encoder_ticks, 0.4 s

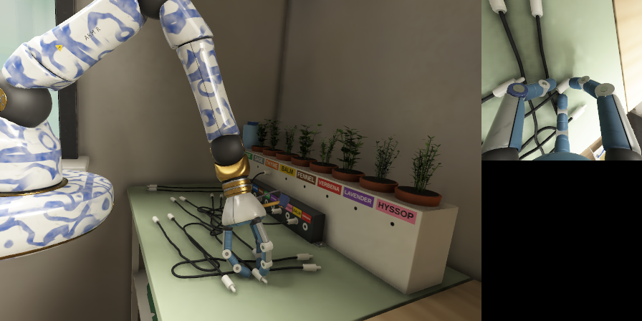R joints 26 44 8 115 98 -27 17, 483 -243 18, 13 -44 -89, -78 -59 18, 25, tips 0 -19 145, 19 11 146, -17 11 145. Torso joints 510. Base. Camera 214 -676 321, 44 88 -17, 90 -43 8
2341,2549,2142,3352,3163,1737,2238,25,0,-19,145,19,11,146,-17,11,145,510,0,0,2048

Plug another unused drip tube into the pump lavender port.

2327,2547,2143,3364,3157,1734,2258,30,0,-24,147,19,11,146,-20,11,147,510,0,0,2048
